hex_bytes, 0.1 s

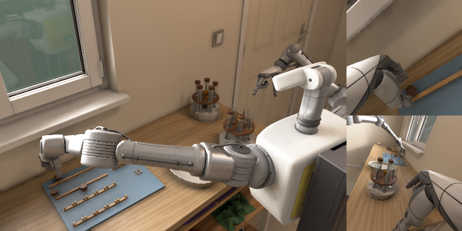R 458 774 1408, -12 93 -35, -97 -18 -16, 73, tips 9 -10 133, 16 112 134, 7 47 80, -11 43 71. L -492 897 983, 0 100 0, 65 0 -76, 43, tips 14 -21 134, 26 -80 136, 7 -80 135, -11 -43 71. Base. Camera 1799, 0 54 84, 100 1 0

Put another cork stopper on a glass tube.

8008008008008008004BA8008008008008008008008008008008008008027FE82880080080096B800800800800800800800800800800800800800800800
